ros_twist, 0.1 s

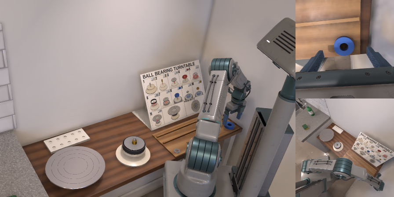R -218 -556 58, -1 -1 -100, -80 -60 1, 104. Base. Camera 326 865 1060, -4 -84 -54, -99 -2 10

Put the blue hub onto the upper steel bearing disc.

twist: {linear: {x: 0.014, y: -0.007, z: -0.034}, angular: {x: 0.00, y: 0.00, z: 0.00}}
gripper: {position: 0.073}
cmd_vel: {linear: {x: 0.000, y: 0.000}, angular: {z: 0.00}}
